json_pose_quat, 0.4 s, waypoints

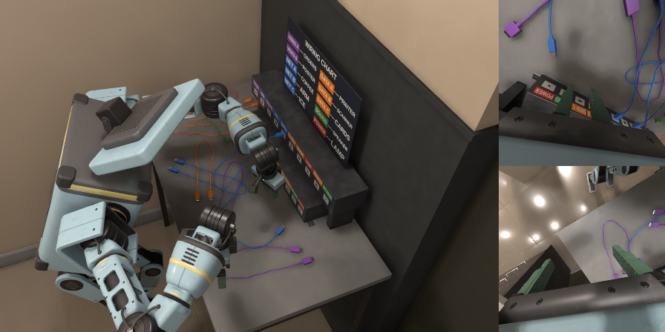R 361 -323 241, 0 1 -100, 2 100 1, 110. L 558 22 116, 16 12 -98, -58 81 0, 29. Base. Camera 347 -1015 1388, 9 67 -74, 99 -12 1
{"right": {"position": [0.361, -0.323, 0.241], "rotation": [0.001, 0.008, 1.000, 0.006], "gripper": 0.110}, "left": {"position": [0.558, 0.022, 0.116], "rotation": [0.096, -0.305, 0.947, 0.031], "gripper": 0.029}, "base": [0.000, 0.000, 0.000]}

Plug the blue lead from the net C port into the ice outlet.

{"right": {"position": [0.360, -0.323, 0.241]}, "left": {"position": [0.573, -0.071, 0.072], "rotation": [0.067, -0.382, 0.921, 0.028]}}
